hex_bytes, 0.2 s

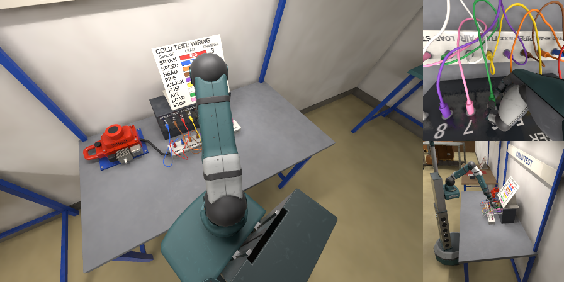R -33 725 738, 17 33 93, -38 89 -25, 3, tips 18 34 106, 18 58 108, 6 45 63. Base. Head -46 54. Camera 850, 0 80 59, 100 0 0

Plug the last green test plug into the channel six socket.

7FE7FF80A800800800FFF800800800800800800800800800800800800800800
